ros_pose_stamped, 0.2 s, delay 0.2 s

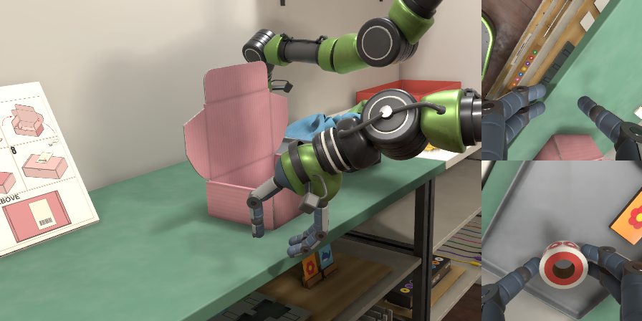R 699 -394 883, 0 0 -100, -54 84 0, 46, tips 0 -31 145, 12 31 147, -12 33 147. L 335 241 878, 47 -3 -88, 83 37 42, 38, tips 0 28 146, 12 -27 147, -12 -27 146. Base. Camera -4 892 1189, 50 -83 -26, -86 -50 -6
right_pose: {position: {x: 0.6986, y: -0.3945, z: 0.8826}, orientation: {x: -0.281, y: 0.960, z: 0.001, w: 0.002}}
right_gripper: {position: 0.0463}
right_thumb: {thumb_x: 0.0000, thumb_y: -0.0314, thumb_z: 0.1451}
right_index: {index_x: 0.0115, index_y: 0.0307, index_z: 0.1466}
right_middle: {middle_x: -0.0115, middle_y: 0.0332, middle_z: 0.1467}
left_pose: {position: {x: 0.3353, y: 0.2407, z: 0.8778}, orientation: {x: 0.549, y: 0.800, z: 0.121, w: 0.208}}
left_gripper: {position: 0.0375}
left_thumb: {thumb_x: 0.0000, thumb_y: 0.0278, thumb_z: 0.1458}
left_index: {index_x: 0.0115, index_y: -0.0270, index_z: 0.1466}
left_middle: {middle_x: -0.0115, middle_y: -0.0267, middle_z: 0.1464}
base: {forward: 0.0000, left: 0.0000, turn_left: 0.000}

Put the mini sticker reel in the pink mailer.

right_pose: {position: {x: 0.6319, y: -0.3345, z: 0.8941}, orientation: {x: -0.335, y: 0.942, z: 0.007, w: 0.002}}
right_gripper: {position: 0.0313}
right_thumb: {thumb_x: 0.0000, thumb_y: -0.0210, thumb_z: 0.1434}
right_index: {index_x: 0.0115, index_y: 0.0227, index_z: 0.1452}
right_middle: {middle_x: -0.0115, middle_y: 0.0235, middle_z: 0.1447}
left_pose: {position: {x: 0.3350, y: 0.2409, z: 0.8780}, orientation: {x: 0.549, y: 0.800, z: 0.121, w: 0.208}}
left_gripper: {position: 0.0378}
left_thumb: {thumb_x: 0.0000, thumb_y: 0.0275, thumb_z: 0.1457}
left_index: {index_x: 0.0115, index_y: -0.0271, index_z: 0.1466}
left_middle: {middle_x: -0.0115, middle_y: -0.0264, middle_z: 0.1463}
base: {forward: 0.0002, left: 0.0000, turn_left: 0.000}
